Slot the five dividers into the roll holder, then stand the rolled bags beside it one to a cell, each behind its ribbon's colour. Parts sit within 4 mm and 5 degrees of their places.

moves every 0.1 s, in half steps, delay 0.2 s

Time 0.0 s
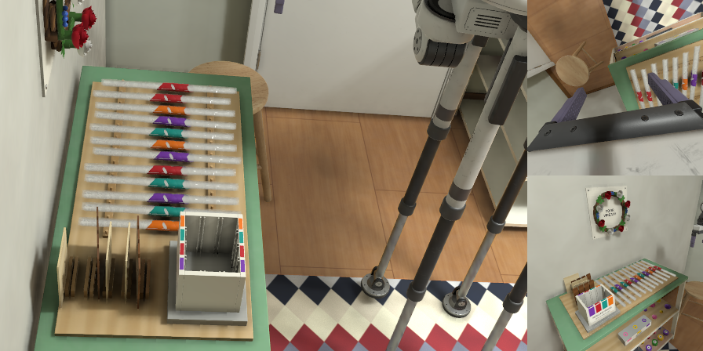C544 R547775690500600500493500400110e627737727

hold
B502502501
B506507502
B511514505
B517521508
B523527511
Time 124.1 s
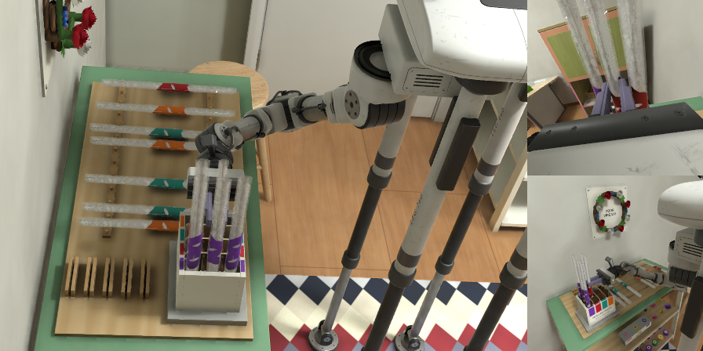C544 R516788508506499400400500494024e559821637

hold
hold
hold
R498500513
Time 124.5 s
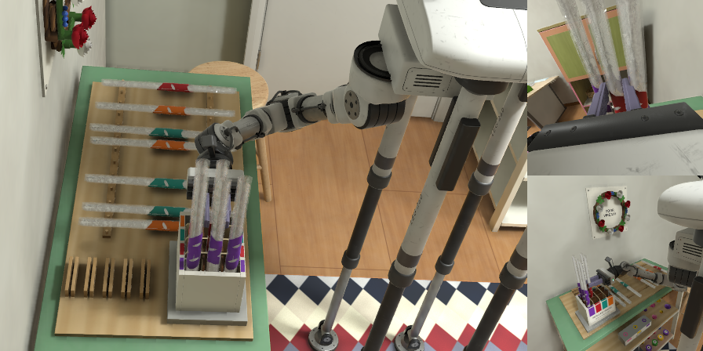C544 R516788508506499400400500494026e559821637

R498500526
R496500549
R496500567
R492502585504502497500
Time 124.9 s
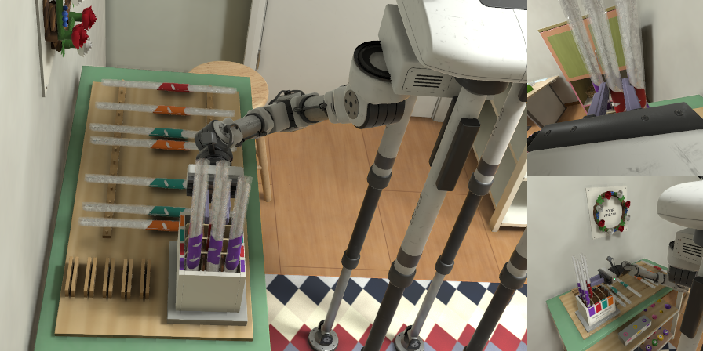C544 R516788511506499400400500494026e561821638

R490504593507506495500
R481510598512512488500
R476514598517516484500
R469520599523520480500
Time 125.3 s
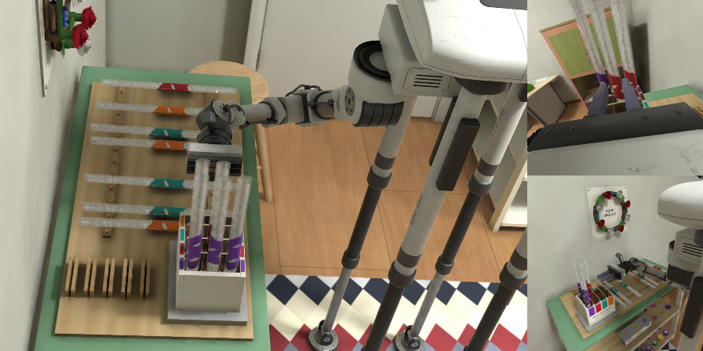C544 R514788528503502400400502497026e572821644

R469522599526522479500
R468522598527524477500
R469522599525524477500
R468522600525524477500
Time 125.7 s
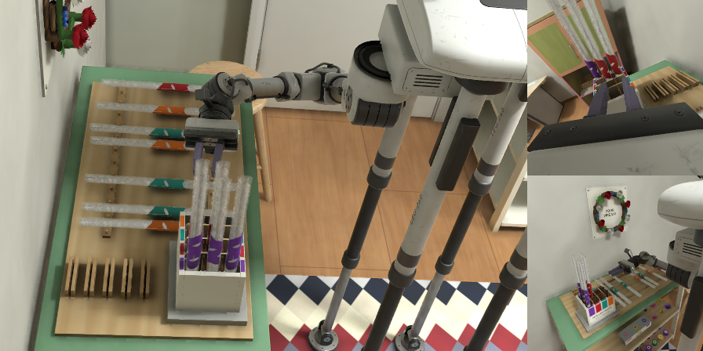C544 R509792545492515402401514510026e583810654

R468522600527524477500e534430535
R468522600527524477500e527426531
R470522601527524477500e523426527
R472522602527524477500e520426523
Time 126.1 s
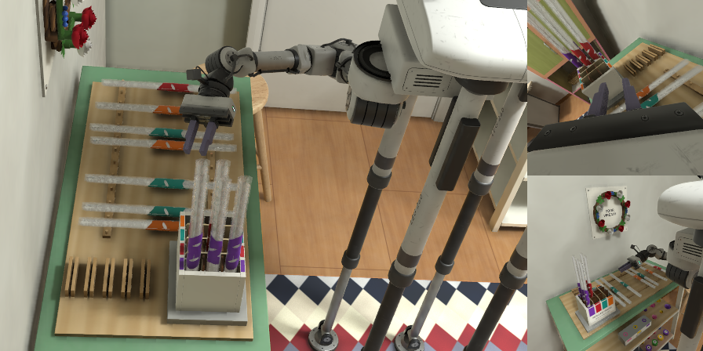C544 R502797568479537410409526532026e591796662

R472520602527524477500
R472522602528526476500
R471526604526526475508
R472530602525524477500
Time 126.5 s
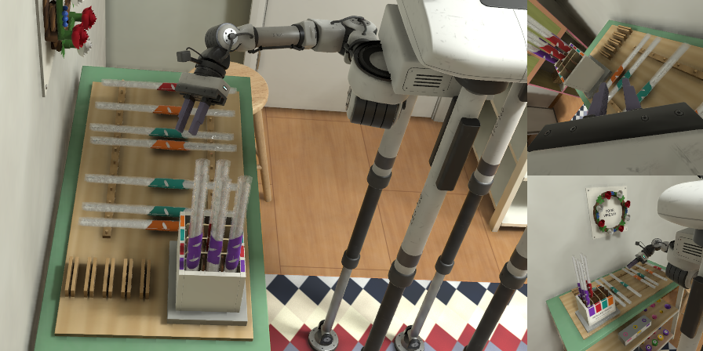C544 R496801588472557422421532552026e595782667

R472532602527524477500
R474536603527524477500
R475536606527524477500
R476538604527524477500
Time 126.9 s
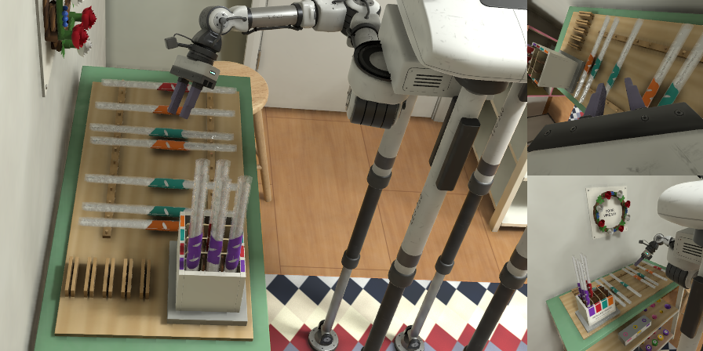C544 R490807608471574439437533570034e595768669

R476536604528524476500
R476536604528526476500
R476536604527526477500
R477536605527524477500
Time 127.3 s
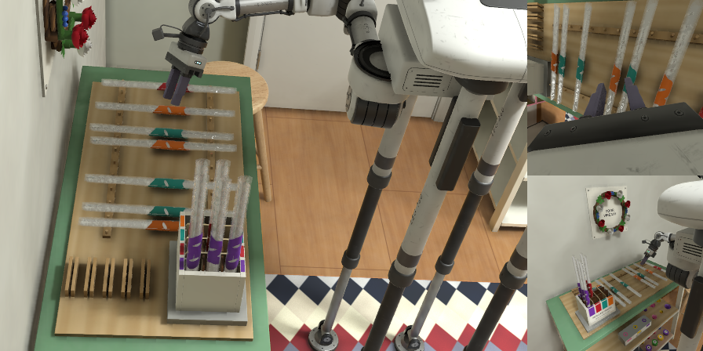C544 R485815629476588458455528585034e590757670

R479536606527524477500
R477534605527524477500
R479534601527524477500
R480530595526522479500
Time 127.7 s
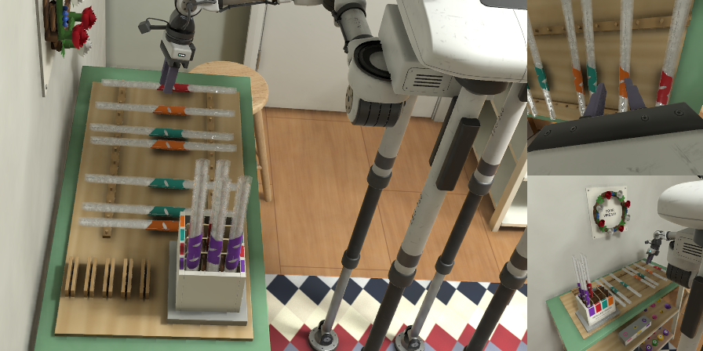C544 R481822650485596478474517595034e580750668

R483528585523520480500
R486520564519516485500
R490514542512510490500
R497506519506504496500
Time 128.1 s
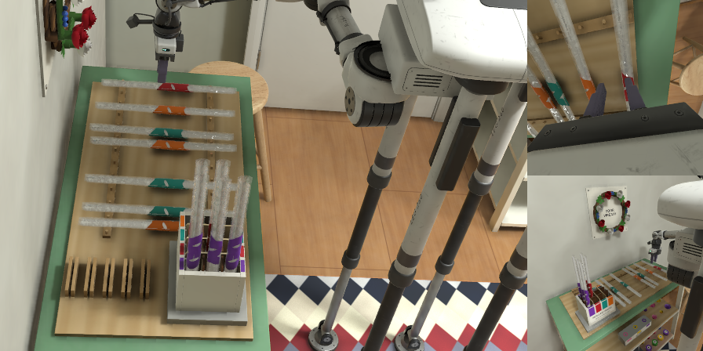C544 R477828669497600495490504599034e568748665

R499502506
R500500500
hold
hold
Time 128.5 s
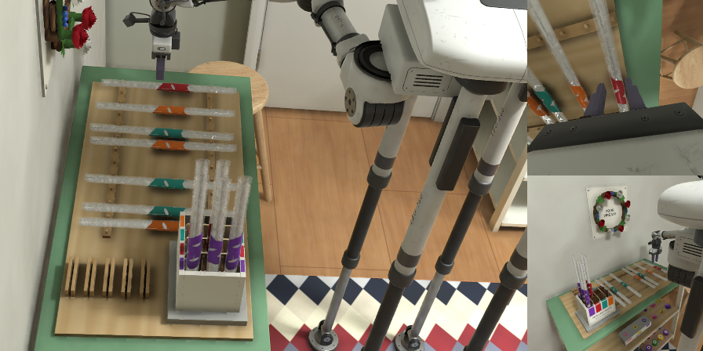C544 R476829673500600500493500600034e564748664

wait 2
R500516500
R497534501
R497556501
R498564499
R500554500
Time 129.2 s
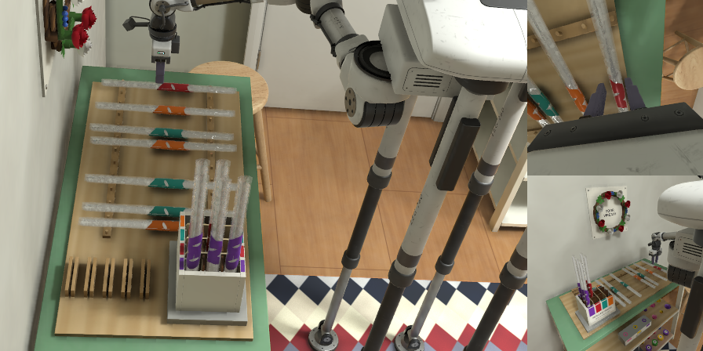C544 R476833673500600500493500600034e563750664

R500534500
R500514500
hold
hold
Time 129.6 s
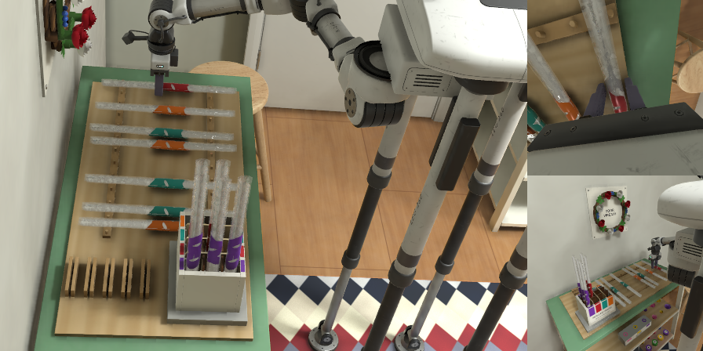C544 R475842673500600500493500600034e561755664

R500500500500500500479
hold
hold
hold
hold
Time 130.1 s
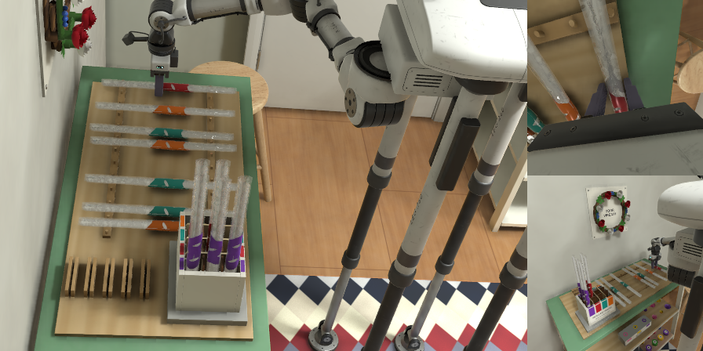C544 R476843673500600500493500600024e561756664

hold
hold
hold
R500500500500500500497
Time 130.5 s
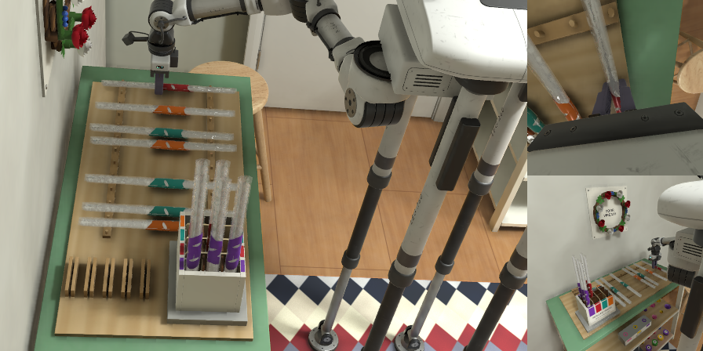C544 R476843673500600500493500600015e561756664

R500498500
R500488500
R501474498
R503454490496498503500
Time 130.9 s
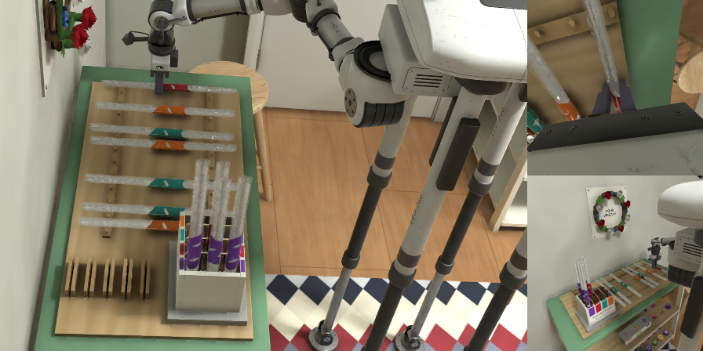C544 R476843672500600500493500600015e561756664

R507440477493496505500
R516430454488490510500
R521430430485484513500
R528432411480480517500
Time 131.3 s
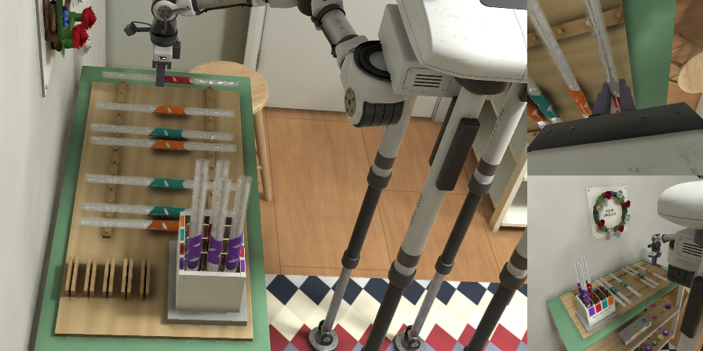C544 R476833669497600497491503600015e564751665

R530438399474478521500
R533440392473476523500
R534440390473476523500
R534438390473476523500
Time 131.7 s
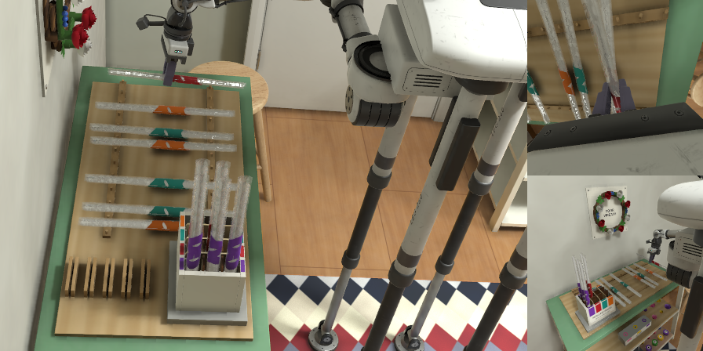C544 R482820652486597482477515596015e577746667

R534438390473476523500
R534438390473474523500
R534438390472474522500
R534438390472476522500
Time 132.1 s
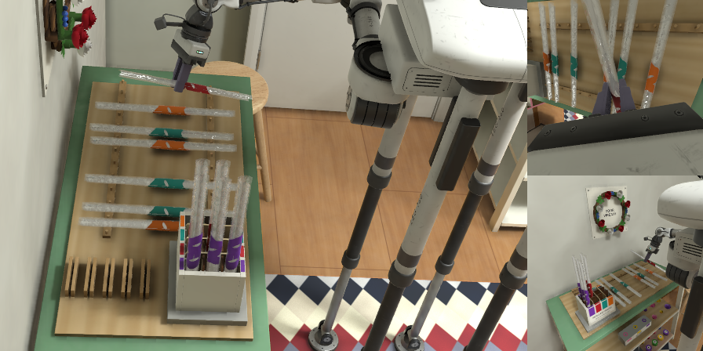C544 R489807630476590463458525587015e591748669

R536436391472476524500
R536436391472476524500
R538434392473476523500
R536434391472476522500
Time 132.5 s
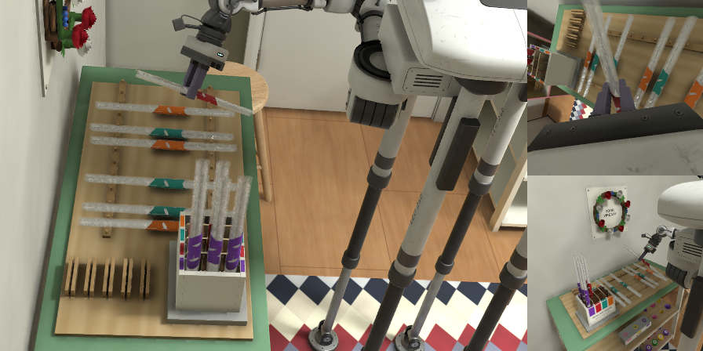C544 R497795608471577443440532574015e599755669

R538434392473474523500
R538436392473474523500
R540434392473476523500
R540434392473476523500
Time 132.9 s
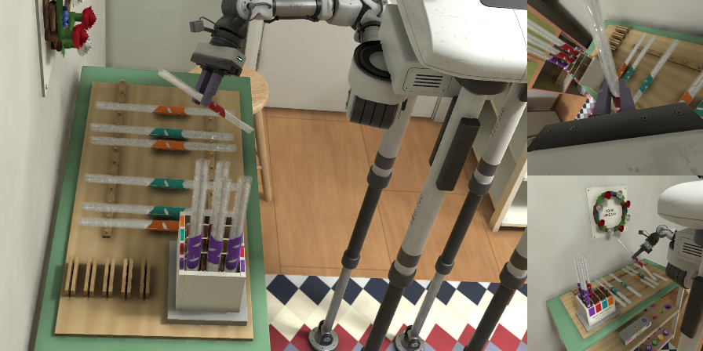C544 R504782587471561426424533556015e601765669

R541434393473476523500
R540436395473476523500
R540434395473476523500
R539436394473476523500
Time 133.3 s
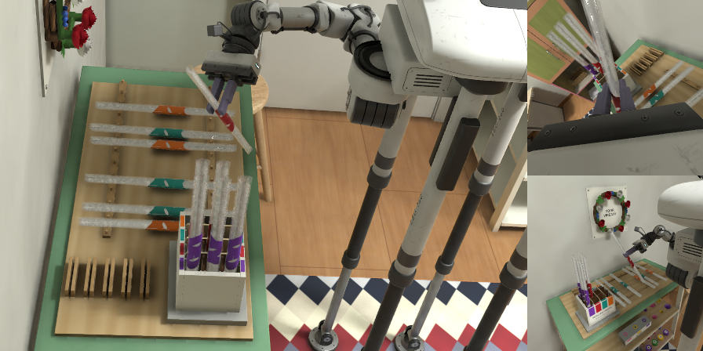C544 R513769565477542412412528537015e595774669

R537442393473476523500
R534454390473476523500
R527466386473476523500
R521480381473476523500e381524457
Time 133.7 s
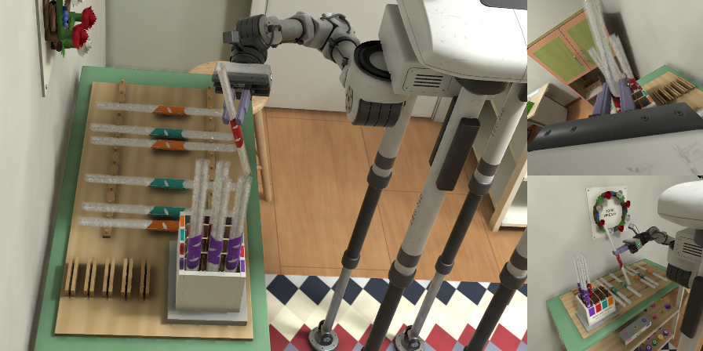C544 R520756544487523404403519517015e580781667

R514490382476478522500e377522446
R510500389480482517500e388514443
R508502406485486513500e406504447
R504504433492492507500e434490461
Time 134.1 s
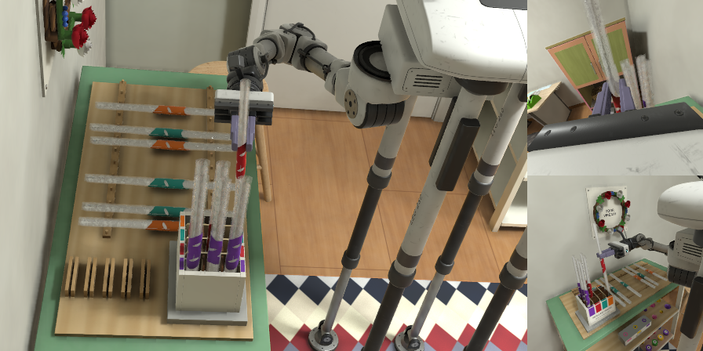C544 R525752521501505400400505499015e557785659

R501504458496498505500
R498502481499500502500
hold
hold
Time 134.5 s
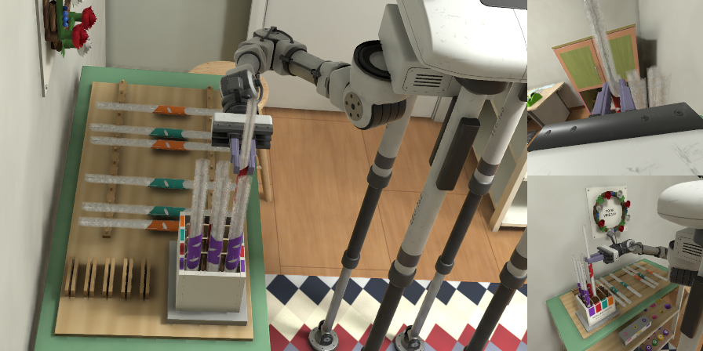C544 R526753509506499400400500494015e542785650

R500500500
hold
hold
hold
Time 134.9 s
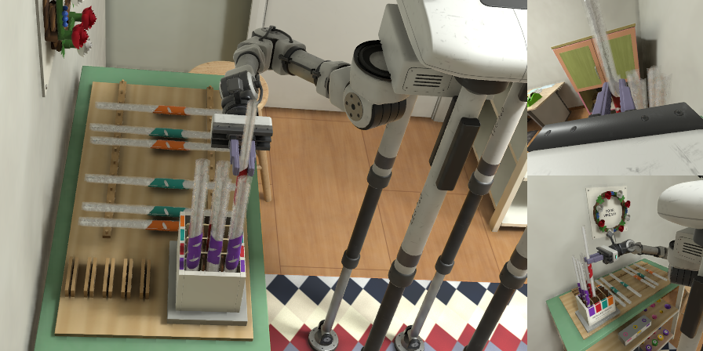C544 R526753508506500400400500494015e541784650

R499508502
R500520500
R500544500
R500566500
R500586500
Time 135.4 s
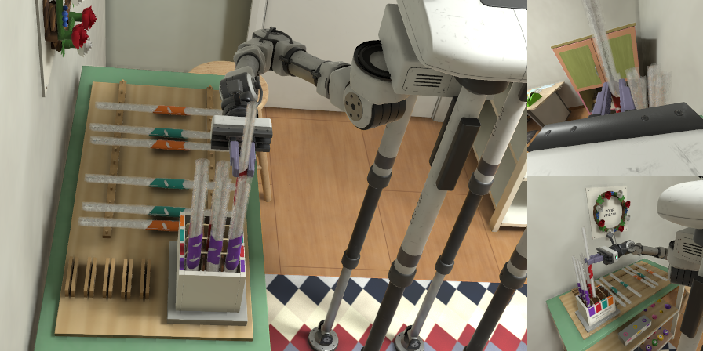C544 R525754508506500400400500494015e542786650

R500594500
R500598500
R499594502
R500578500
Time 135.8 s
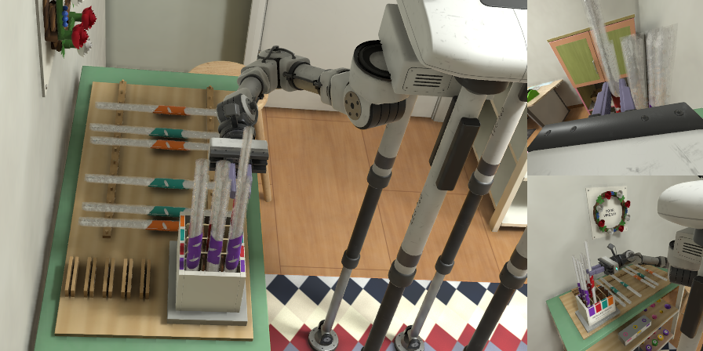C544 R525770508506499400400500494015e549799648

R500556500
R500534500
R500518500500500500511
hold
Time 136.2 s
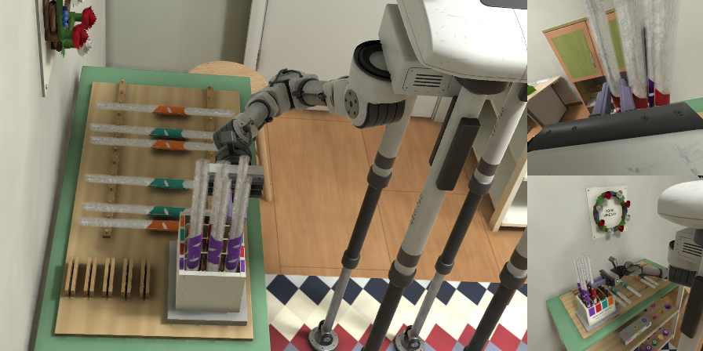C544 R525786508506499400400500494015e559811646

hold
hold
hold
hold
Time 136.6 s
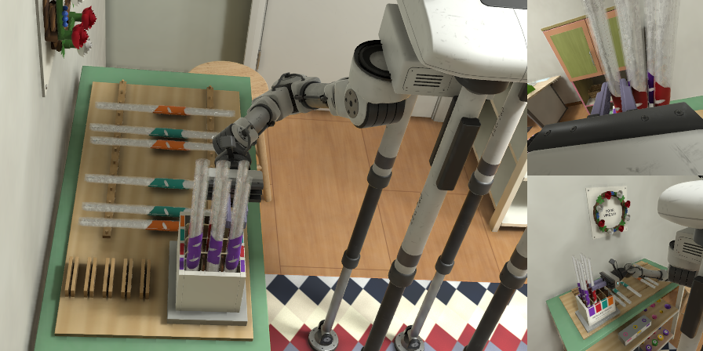C544 R525788508506499400400500494025e560813645

hold
hold
hold
R499500511
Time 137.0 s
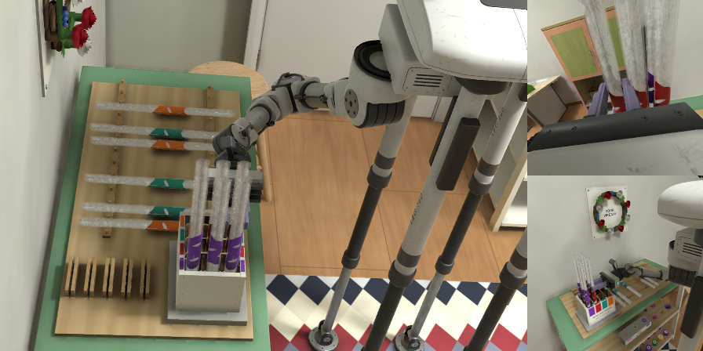C544 R525788508506499400400500494026e560813645

R500500522
R498500544
R496500558
R492502574503502499500
R491504578504504495500
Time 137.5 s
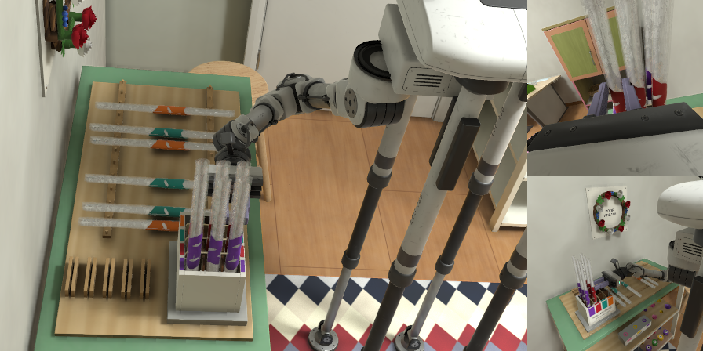C544 R525788513506499400400500494026e565814647

R483508574509508491500
R477512565515512487500
R470516557520518483500
R467518549523522480500
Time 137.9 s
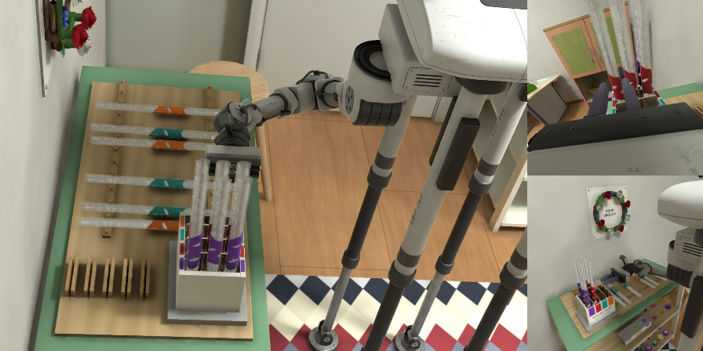C544 R523789527503502400400503497026e579813652

R465520548524524478500
R465520545524524478500
R465520548525524477500
R465522548525522477500e498406530
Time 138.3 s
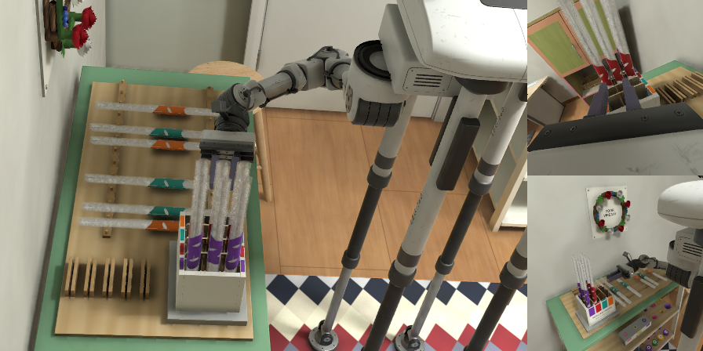C544 R517792538490518402402515513026e583798661

R467522549524524478500
R465520548524524478500
R467520549526524479500
R467520549525524477500
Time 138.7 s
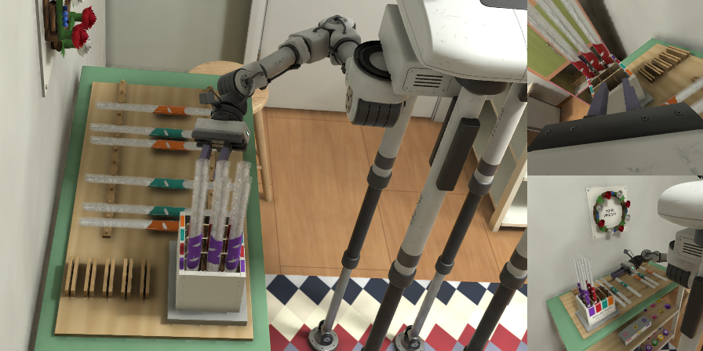C544 R510797547479536409409527531026e583780667

R469522549525524477500
R468522547524524478508
R470524539526522479500
R471526528524522478500
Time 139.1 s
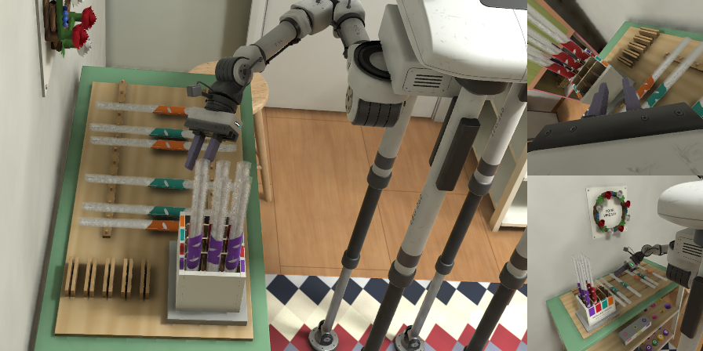C544 R504800556473552419419533549026e581757669

R472530515525524477500e440390459
R472532506524524478500e433412456
R473534500527524477500e426446459
R475536497527524477500e425482467
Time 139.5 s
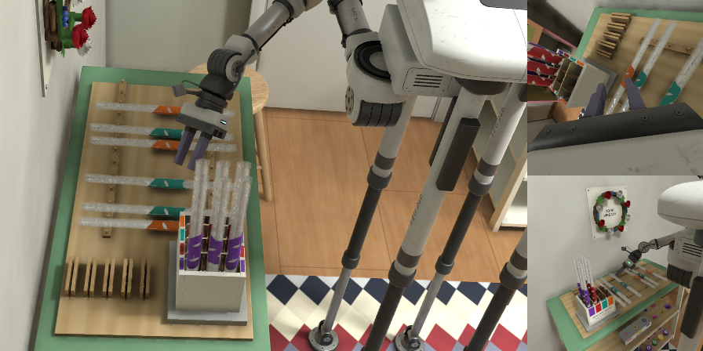C544 R498806563471571436435534568034e573736664

R475536497525524477500e426502470
R475536497524524478500e426518473
R475534497524524478500e425532472
R478534496526524479500e424524465
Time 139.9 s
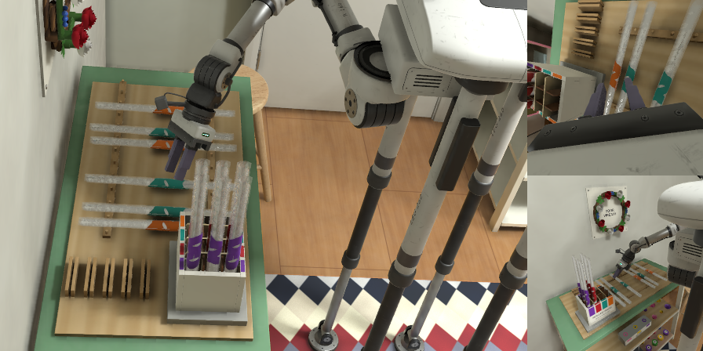C544 R492813562474585455452530583034e558730657

R478534496525524477500
R478534496525524477500
R478532496524524478500e430514448
R479532497526524479500e433528451
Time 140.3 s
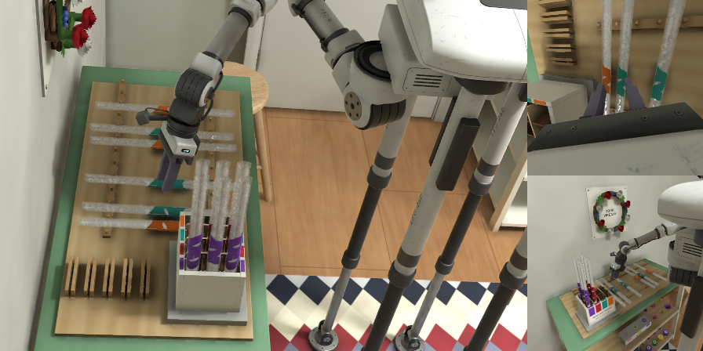C544 R488820562482595474471520593034e543734650

R481528497523522480500
R484524497520518483500
R488518496513512486500
R493510496509508491500
